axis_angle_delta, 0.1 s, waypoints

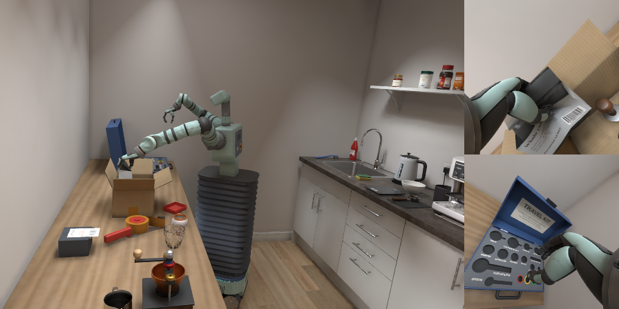R 502 -136 397, 0 0 -100, 100 0 0, 34, tips 12 16 104, 18 62 105, 3 62 105. L 392 679 229, 15 8 -99, -88 -44 -17, 15, tips 15 -30 104, 17 -63 104, 3 -52 106. Base. Camera -465 2197 733, 19 -96 -21, -97 -21 9

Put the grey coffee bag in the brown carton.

right position: 0.0 -0.1 0.0; gripper: 3.4; thumb: 0.0 0.0 0.0; index: 0.1 -0.1 0.0; middle: 0.0 0.0 0.0
left position: 3.2 -3.8 0.1; rotation: -0.06 -0.05 -1.00 2.4; gripper: 0.1; thumb: -0.1 -0.8 -0.3; index: 0.0 0.1 0.1; middle: 0.0 0.7 -0.3
base: -0.6 1.9 2.2
